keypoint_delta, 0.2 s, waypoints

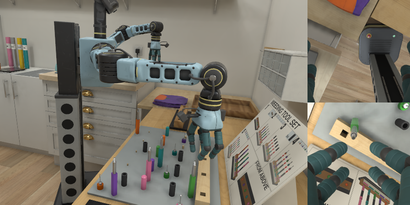R 161 308 556, 0 100 1, -33 -1 94, 26, tips 19 -21 131, 19 21 131, -19 21 131, -19 -21 131. L 14 167 1453, 0 100 0, 20 0 -98, 112, tips 19 66 131, 19 -66 131, -19 -66 131, -19 66 131. Base. Camera 466, 2 29 96, 100 -6 0

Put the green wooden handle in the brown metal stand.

R499504492499499501502500492t500500500i500500500m500500500r500500500 L500500500 B500500500
